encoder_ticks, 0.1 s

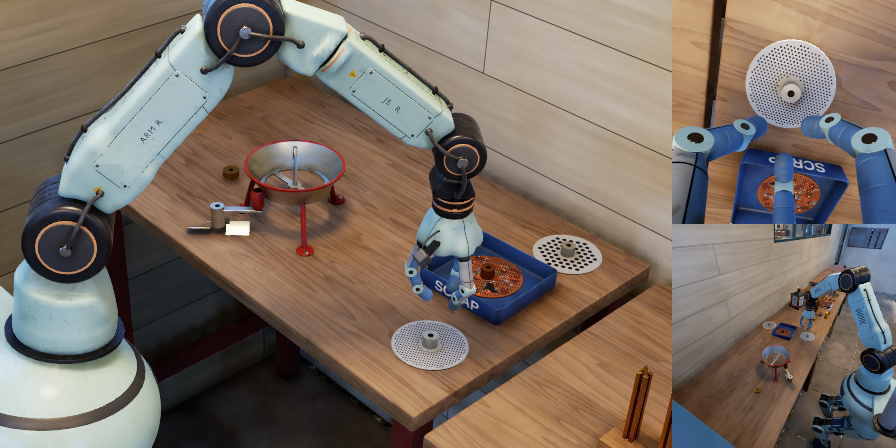R joints 36 27 95 7 51 -116, 404 -308 94, 0 0 -100, 25 97 0, 34, tips 0 -25 147, 22 13 146, -22 13 146. Torso joints 226. Base. Camera -658 -1165 1102, 58 60 -55, 73 -68 2
2462,2352,3126,2131,2624,728,34,0,-25,147,22,13,146,-22,13,146,226,0,0,2048

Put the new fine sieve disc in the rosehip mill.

2486,2351,3169,2135,2588,698,34,0,-25,147,22,13,146,-22,13,146,226,0,0,2048
